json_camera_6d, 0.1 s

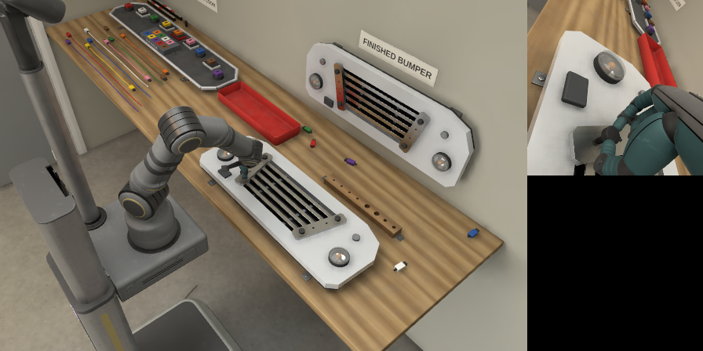R -64 -7 1550, 0 71 71, -15 -70 70, 6, tips 15 26 90, 15 52 91, 5 38 53. Base. Camera 1162, 0 -71 -70
{"arm": {"position": [-0.064, -0.007, 1.550], "rotation": [-0.989, 0.103, -0.104, -0.147, -0.698, 0.701], "gripper": 0.006, "thumb": [0.015, 0.026, 0.090], "index": [0.015, 0.052, 0.091], "middle": [0.005, 0.038, 0.053]}, "base": [0.000, 0.000, 0.000]}

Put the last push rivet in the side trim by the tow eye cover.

{"arm": {"position": [-0.064, -0.002, 1.554], "rotation": [-0.989, 0.103, -0.104, -0.147, -0.698, 0.701], "gripper": 0.000, "thumb": [0.015, 0.029, 0.089], "index": [0.016, 0.048, 0.089], "middle": [0.005, 0.037, 0.053]}, "base": [0.000, 0.000, 0.000]}
